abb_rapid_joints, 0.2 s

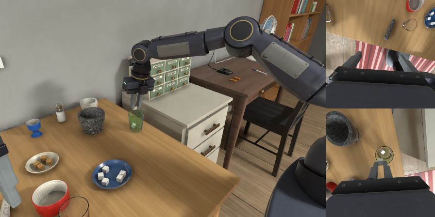R joints 1 65 14 43 -37 66 38, 720 -185 134, 19 0 -98, -38 -92 -7, 15. L joints 11 15 -7 80 -17 79 -15, 461 399 320, 0 0 -100, 0 -100 0, 110. Torso joints 508. Base. Camera 232 383 529, 47 -74 -48, -83 -55 4
T_ROB_R: MoveAbsJ [0.8,65.4,14.3,42.8,-37.5,66.0,38.3], vmax, fine, tool0;
T_ROB_R: g_MoveTo 15.1;
T_ROB_L: MoveAbsJ [11.0,15.2,-6.8,79.7,-17.0,78.9,-15.3], vmax, fine, tool0;
T_ROB_L: g_MoveTo 110.0;
Set_torso [507.5];
Set_base [0.0,0.0,0.0];

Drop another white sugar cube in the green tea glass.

T_ROB_R: MoveAbsJ [2.2,66.7,14.0,41.3,-37.6,64.5,36.5], vmax, fine, tool0;
T_ROB_R: g_MoveTo 11.1;
Set_base [0.1,0.0,0.0];
